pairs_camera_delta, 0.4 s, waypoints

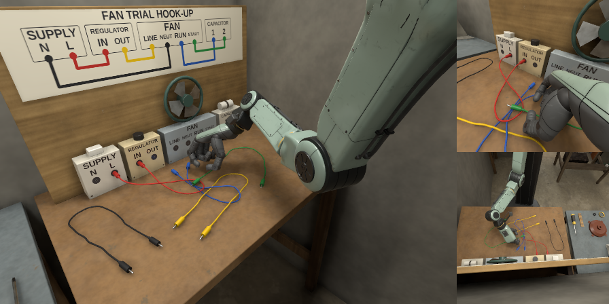R -82 56 801, -21 97 9, -85 -23 48, 13, tips 22 34 129, 24 79 130, 8 53 89, -13 48 80. Base. Camera 465, -4 -88 -48

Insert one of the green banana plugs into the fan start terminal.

position x=-18 y=+33 z=-18 rotation rx=-0.1 ry=+0.5 rz=+0.1 grip=-6 thumb thumb_x=+0 thumb_y=+3 thumb_z=-1 index index_x=+0 index_y=-4 index_z=-1 middle middle_x=+0 middle_y=+0 middle_z=+0 ring ring_x=+0 ring_y=+0 ring_z=+0 | base forward=+0 left=+0 turn_left=+0.0
